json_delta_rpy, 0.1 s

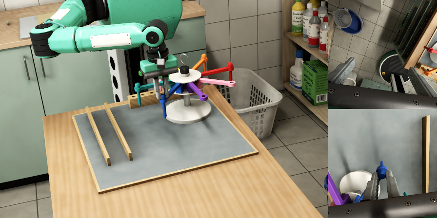R 652 -190 1024, 1 0 -100, -15 -99 -1, 16. L 568 348 1238, 0 0 -100, 0 -100 0, 110. Base. Camera 2109 -820 1794, -81 35 -46, 44 89 -9

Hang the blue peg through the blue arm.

{"right": {"position": {"x": 0.5, "y": -0.2, "z": -0.1}, "grip": 0.25}, "left": {"position": {"x": 0.3, "y": -0.3, "z": 0.0}}}
